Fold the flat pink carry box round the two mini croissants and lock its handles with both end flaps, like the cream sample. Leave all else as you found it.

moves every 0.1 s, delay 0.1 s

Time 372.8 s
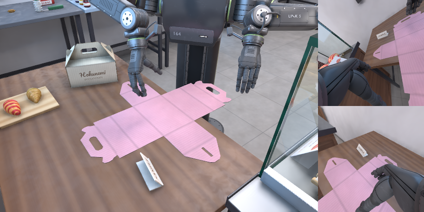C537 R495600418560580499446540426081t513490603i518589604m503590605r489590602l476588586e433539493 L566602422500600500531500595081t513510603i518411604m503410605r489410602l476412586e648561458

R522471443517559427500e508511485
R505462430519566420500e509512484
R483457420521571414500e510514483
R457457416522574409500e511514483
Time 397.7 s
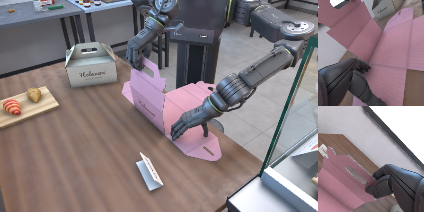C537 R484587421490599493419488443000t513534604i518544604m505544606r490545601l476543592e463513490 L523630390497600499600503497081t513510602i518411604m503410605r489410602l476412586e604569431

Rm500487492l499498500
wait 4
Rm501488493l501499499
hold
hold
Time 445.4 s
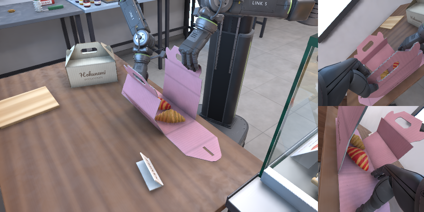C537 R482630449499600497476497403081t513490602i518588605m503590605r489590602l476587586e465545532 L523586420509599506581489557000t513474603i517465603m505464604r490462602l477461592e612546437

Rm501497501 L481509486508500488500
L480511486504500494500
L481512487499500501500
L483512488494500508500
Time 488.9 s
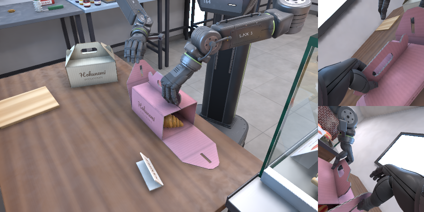C537 R481591436493574433493433426066t513500605i518578605m503579605r489579603l477579590e458546546 L508606405500600501591500541000t514469605i523457605m504459605r490462601l477460592e599553440

R510498496500505500500t500500499 L495503498
R516497493501508500500 L494503497
R519497491501509500500t500500499 L495503498t498475489i493513494m500502499r499502498
R516498493501507499500 L497503499r498500499
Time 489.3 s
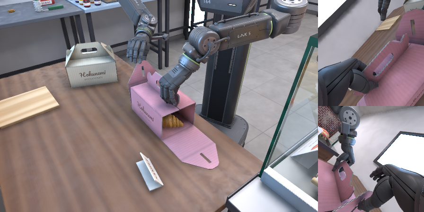C537 R485591435489574434488433427066t513500604i518578605m503579605r489579603l477579590e459545543 L507606404500600501591499541000t515470605i523458605m504459605r492462601l477460592e597553441

R510498497500504500500
R504499499500502500500 Li498513494m500504498r501506496
hold
R501500500
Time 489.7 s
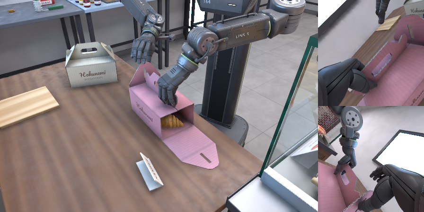C537 R487590433486575435484433427066t512500604i518578605m503579605r489579603l477579590e461545539 L506606404500600501591500541000t513468604i516456606m504458606r490460601l477460592e596553441

Lt501477489r500505497
R503499498 L503502501
R507498493 L506502503
R510499489499500500500 L507502504
R511500487e508501485
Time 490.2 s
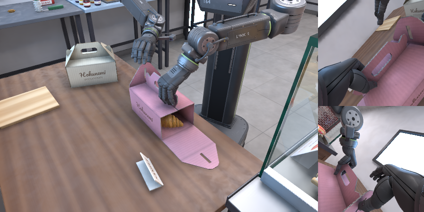C537 R488590432486575435484433427066t512500604i518578605m503579605r489579603l477579590e462545538 L506606404500600501591500541000t513468604i516456606m504458606r490460601l477460592e597553441

R510501488 Lt501478490m500505497r501506496
R508502489t501500501
R508504490t504501501
R507505491t505501501
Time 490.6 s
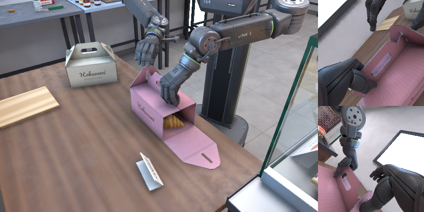C537 R491590428486574435484433427067t509499604i518578605m503579605r489579603l477579590e464545533 L508606404500600500591500541000t512468604i516456606m504458605r489461601l477460592e598553440

R506504493t505501501
Rt506502501
Rt507502501
Rt508503501
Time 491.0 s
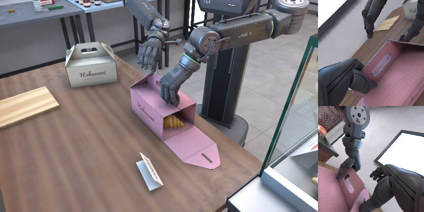C537 R493592426486574435484433427067t509498604i518578605m503579605r489579603l477579590e466546531 L508606404500600500591500541000t512468604i516456606m504458605r489461600l477460592e598553440

Rt509503501
hold
Rt510504500 L501499501
Rt510504500
Rt511505500
hold
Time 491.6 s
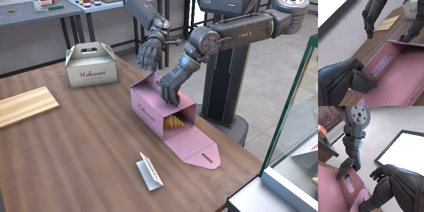C537 R493592425486574435484433427067t510499604i518578605m503579605r489579603l477579590e466546531 L508606404500600501591500541000t512468604i516456606m504458605r489461600l477460592e598553440

R502500500
R502499501t505507501i500497500m500497500r500498500l500496501 L500500502t501483493i501509496m500503498r501504498
R500494506t501511501i500492500m500491500r500492500l500491502 Lt501495498i501503499m500501499r500501500
R499488510500501499500t501514501i500489500m500488500r500489500l500489501 Lt500501500i500499500m500499500r500499500l500499500
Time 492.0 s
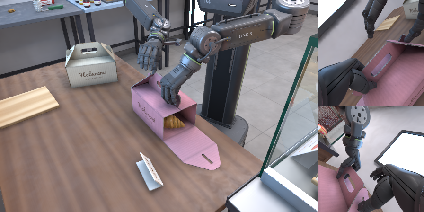C537 R493592425486575435484433427066t512499604i518578605m503578605r489579603l477578591e466546531 L508606404500600500591500541000t512468604i516456605m503458605r489461600l477460592e599553440

R499482510503503497500t500512500i500489500m500489500r500489500l499497500 L500500502500500500500t500501500i499499500m500498500r500499500l500498500
R500479506506505495500t499504500i500498500m500499500r500495500l499499499 Lt500502500i499498500m500498500r500498500l500497500
R504480497511508492500t499498500i500499500m500498500l499504499 Lt500502500i499497500m500497500r500497500l500497500
R506483489514509490500t500498500i500499500r500498500l500498499e514469480 L501499500t500506500i500493500m500492500r500491500l500492500
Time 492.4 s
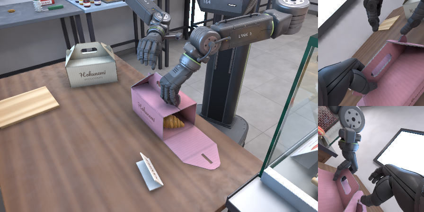C537 R493587428486577437480436426041t513513605i518566606m503567605r489567603l477569592e464542533 L508606404500600501591500541003t512470604i516455606m503456605r489459601l477458592e598553440

R508485484516510489500t500507499i500494499m500496499 L502495499t501513500i501488500m500488500r500487501l499484500
R509486482516511488500t500502500i500497500m500498500l500498500 L505491495t501520499i501485500m500487500r500484501l499482501
R509489484516511488500t500505500i500497500m500498500l500499500 L513489482t501519500i502482500m500485501r501483501l499483501
R508492485516511488500t500499500i500501500m500500501 L523490468t500517500i501482500m500484501r501481501l500480500
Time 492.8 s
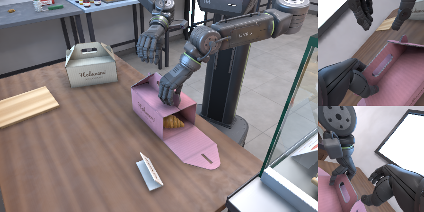C537 R495582424490588454464453419037t513515604i518563605m503565605r489565603l477567591e470532525 L508605404500600501591500541025t512481604i516444606m503445605r489447602l477444592e599553440

R507498487516510489500 L531491456499499501500t500514500i501483499m500481500r501484501l500482498
R507503489515510489500 L535493453498499502500t500508500m500486499r500486500l501488498
R506508491515510489500m500500499e523499479 L536496460495497507500m500491499r500491500l501494498
R506510492514510489500 L535500471492496512500i500498500
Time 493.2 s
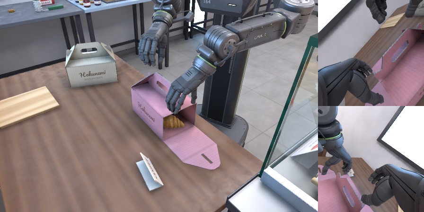C537 R498581419499596472449475418038t513514605i518564605m503565606r489565603l477567592e477528518 L517602390499600500591501541063t512500604i517423605m503425606r490426603l476423591e601552440

R505510493513509490500 L531502482489494516500e548512497
R505509495511507492500 L528503489488494518500e547513499
R503506497507505495500 L525504494488494519500e544514502
R501503500504502497500 L523505496489494519500e540515505
